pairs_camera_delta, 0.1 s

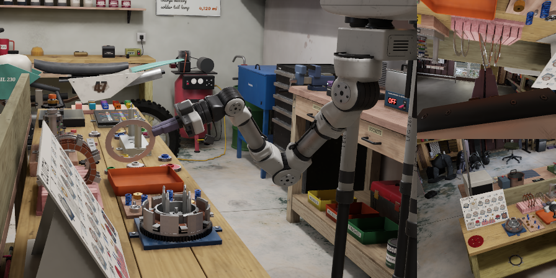R -143 -23 1614, -92 37 -13, 32 52 -79, 1. Base. Camera 511, 2 -98 -22

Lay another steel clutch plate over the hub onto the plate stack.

position x=+20 y=+12 z=-36 rotation rx=+8.9 ry=-3.4 rz=+2.6 grip=-1
